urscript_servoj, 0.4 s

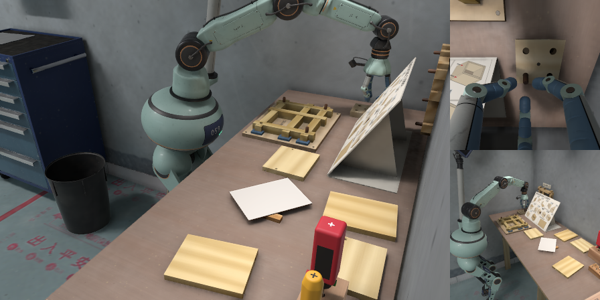R joints -24 49 53 -4 70 -35, 585 268 88, -1 -1 -100, 49 87 -1, 28, tips 0 -22 146, 19 10 146, -19 11 146. Torso joints 260. Base. Camera 774 -1178 620, -44 76 -48, 87 49 -2
servoj([-0.4244, 0.8598, 0.9323, -0.0699, 1.2212, -0.6131])
rq_move(205)
set_thumb([0.000, -0.022, 0.146])
set_index([0.019, 0.010, 0.146])
set_middle([-0.019, 0.011, 0.146])
set_torso([0.260])
set_base([0.000, 0.000, 0.0000])

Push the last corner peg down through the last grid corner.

servoj([-0.4200, 0.8761, 0.9176, -0.0627, 1.2110, -0.6145])
set_index([0.018, 0.010, 0.145])
set_middle([-0.019, 0.012, 0.147])
set_base([0.000, 0.000, 0.0001])
